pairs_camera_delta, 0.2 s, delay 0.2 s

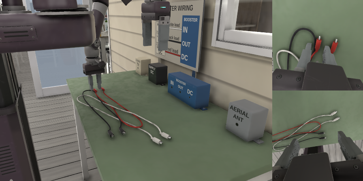R 58 -146 673, 2 94 35, 39 31 -86, 94. L -206 -18 1081, 2 94 35, 88 -18 43, 30. Base. Camera 1145, -2 -94 -35

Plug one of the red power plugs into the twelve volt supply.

R: position x=+0 y=+0 z=+0 rotation rx=+0.1 ry=+0.0 rz=+0.0 | L: position x=+0 y=+8 z=+2 | base forward=+0 left=+0 turn_left=+0.0
